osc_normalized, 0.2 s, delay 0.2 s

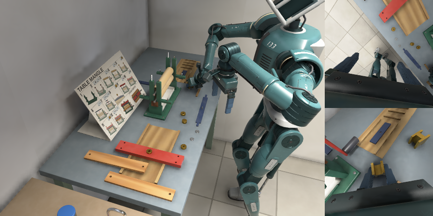R 432 -267 20, 35 -62 -71, -88 -48 -2, 30. L 337 291 305, 1 0 -100, 34 -94 0, 110. Base. Camera 504 1197 952, 5 -79 -61, -100 -7 0

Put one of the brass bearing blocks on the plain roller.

[-0.001, 0.000, 0.037, 0.000, 0.000, 0.000, 0.68, 0.000, 0.000, 0.000, 0.000, 0.000, 0.000, -1.00, 0.000, 0.000, 0.000]
